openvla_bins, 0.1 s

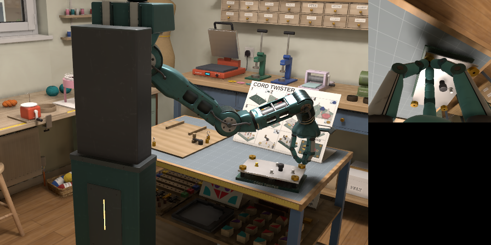R 437 137 1554, -3 96 28, -64 20 -74, 5, tips 0 -11 153, 10 6 153, -9 5 153. Base. Camera 651, 2 -96 -29

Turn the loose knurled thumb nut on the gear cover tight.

128 131 129 129 95 118 10 128 128 128 128 128 128 128 128 128 128 128 128
